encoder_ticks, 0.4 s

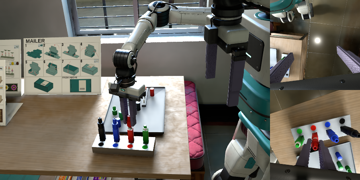R joints 97 21 -107 81 -81 77 8, 518 -102 909, 0 -1 -100, 76 -65 0, 21. L joints 153 48 -113 114 -43 99 -119, 310 207 1200, 0 0 -100, 0 100 0, 128. Torso joints 381. Base. Camera 599 831 1591, -10 -86 -51, -99 16 -7
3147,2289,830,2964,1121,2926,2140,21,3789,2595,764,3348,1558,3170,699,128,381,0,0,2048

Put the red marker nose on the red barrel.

3133,2287,825,2959,1111,2913,2140,0,3789,2594,764,3348,1558,3170,699,128,381,0,0,2048
